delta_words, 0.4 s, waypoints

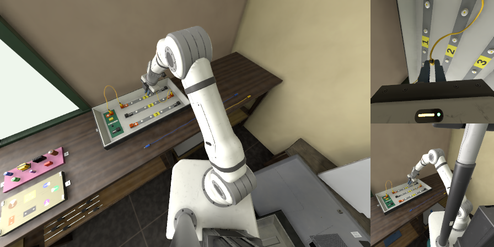R -250 580 604, -44 88 18, 65 45 -61, 11. Camera 686, 0 85 53, 100 0 0

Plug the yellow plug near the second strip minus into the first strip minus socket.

R right 45 down 2 away 70 tipaway 18 ccw 6 tipright 18 close 11
